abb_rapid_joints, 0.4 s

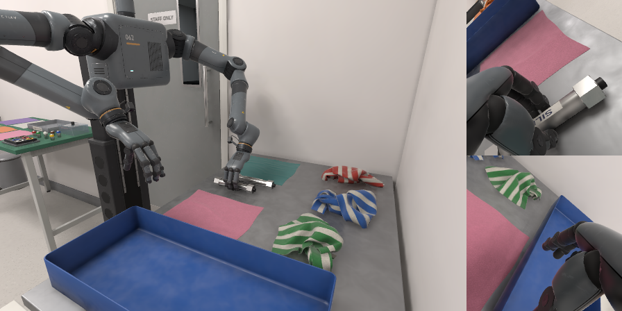R joints -29 92 -19 138 10 -40 80, 398 -312 1001, 0 0 -100, 100 0 0, 96, tips 17 -13 122, 29 106 123, 6 107 125, -18 107 121. L joints 58 44 -98 88 108 -23 -57, 469 67 816, 0 0 -100, 0 100 0, 17, tips 17 -33 122, 25 -66 124, 6 -67 124, -14 -68 121. Torso joints 812. Base. Camera 920 -754 1260, -45 83 -32, 88 48 0
T_ROB_R: MoveAbsJ [-28.8,92.3,-18.8,137.6,10.3,-40.5,79.7], vmax, fine, tool0;
T_ROB_R: g_MoveTo 96.0;
T_ROB_R: Set_thumb [16.8,-12.7,121.9];
T_ROB_R: Set_index [29.1,106.0,123.5];
T_ROB_R: Set_middle [5.6,107.0,124.6];
T_ROB_R: Set_ring [-18.0,106.8,121.1];
T_ROB_L: MoveAbsJ [58.4,43.6,-97.8,88.0,108.0,-23.3,-57.4], vmax, fine, tool0;
T_ROB_L: g_MoveTo 17.3;
T_ROB_L: Set_thumb [17.1,-33.0,121.7];
T_ROB_L: Set_index [25.3,-66.4,123.9];
T_ROB_L: Set_middle [5.6,-67.2,123.9];
T_ROB_L: Set_ring [-14.5,-68.3,120.6];
Set_torso [812.1];
Set_base [0.0,0.0,0.0];

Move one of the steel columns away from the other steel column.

T_ROB_R: MoveAbsJ [-29.0,92.2,-18.7,137.6,10.1,-40.4,79.8], vmax, fine, tool0;
T_ROB_L: MoveAbsJ [59.6,44.6,-98.4,89.9,107.3,-22.9,-55.8], vmax, fine, tool0;
T_ROB_L: g_MoveTo 2.4;
T_ROB_L: Set_thumb [21.0,-59.8,110.2];
T_ROB_L: Set_index [23.5,-48.4,117.7];
T_ROB_L: Set_middle [5.6,-60.1,120.9];
T_ROB_L: Set_ring [-14.7,-65.2,119.8];
